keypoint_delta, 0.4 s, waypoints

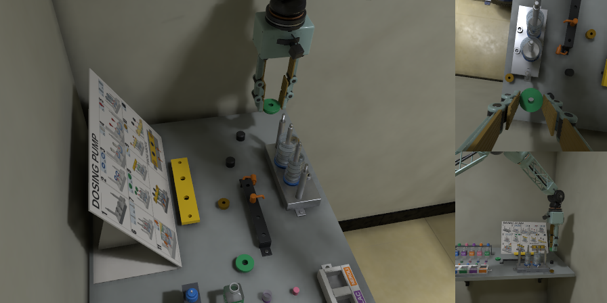R 143 730 878, -1 100 2, -98 -1 -22, 50. Base. Camera 885, 3 73 68, 100 -4 0

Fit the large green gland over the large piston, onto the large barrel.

R521440443497500495506501497 B500500500
